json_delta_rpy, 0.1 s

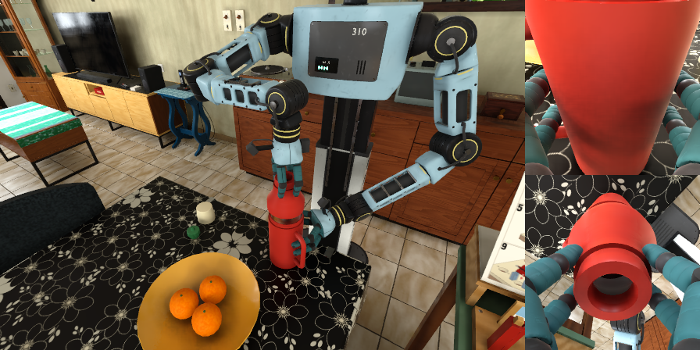R 412 -34 277, -1 0 -100, -81 -59 1, 46, tips 19 -31 130, 19 31 131, -19 31 131, -19 -31 131. L 403 -23 92, 70 -69 -18, -71 -71 0, 89, tips 19 52 131, 19 -53 132, -19 -53 132, -19 53 132. Base. Camera 895 178 677, -71 -41 -57, -47 88 -4

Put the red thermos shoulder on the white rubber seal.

{"right": {"position": {"x": -0.1, "y": 0.2, "z": -6.1}, "rotation": {"roll": 0.2, "pitch": 0.0, "yaw": 5.4}, "grip": 0.28}, "left": {"grip": 0.66}}
